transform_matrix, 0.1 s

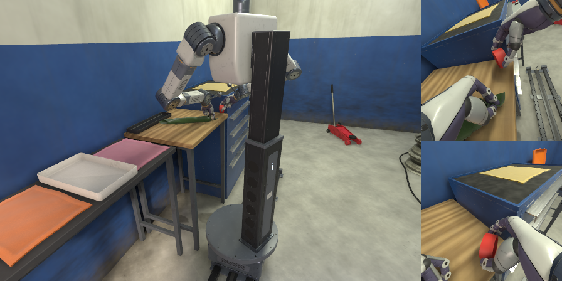R 442 -293 894, 40 49 -77, 78 -63 0, 52, tips 15 12 124, 24 79 125, 6 80 125, -10 43 56, -22 42 51. L 408 -167 855, -17 -20 -96, -78 63 0, 0, tips 13 -40 121, 24 -48 125, 6 -63 123, -10 -43 56, -22 -42 51. Base. Camera -636 848 1343, 66 -63 -41, -70 -72 -3
right matrix: 0.485 0.776 0.402 0.442 0.601 -0.630 0.492 -0.293 0.636 0.003 -0.772 0.894; gripper: 0.052; thumb: 0.015 0.012 0.124; index: 0.024 0.079 0.125; middle: 0.006 0.080 0.125; ring: -0.010 0.043 0.056; little: -0.022 0.042 0.051
left matrix: -0.607 -0.777 -0.168 0.408 -0.750 0.629 -0.202 -0.167 0.263 0.004 -0.965 0.855; gripper: 0.000; thumb: 0.013 -0.040 0.121; index: 0.024 -0.048 0.125; middle: 0.006 -0.063 0.123; ring: -0.010 -0.043 0.056; little: -0.022 -0.042 0.051
base: 0.000 0.000 0.000

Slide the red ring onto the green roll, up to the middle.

right matrix: 0.485 0.776 0.402 0.443 0.601 -0.630 0.492 -0.293 0.636 0.003 -0.772 0.894; gripper: 0.037; thumb: 0.016 0.035 0.121; index: 0.023 0.069 0.124; middle: 0.006 0.069 0.123
left matrix: -0.604 -0.777 -0.176 0.408 -0.747 0.629 -0.212 -0.167 0.276 0.004 -0.961 0.856; thumb: 0.016 -0.045 0.120; index: 0.021 -0.040 0.121; middle: 0.006 -0.064 0.123; little: -0.021 -0.041 0.051
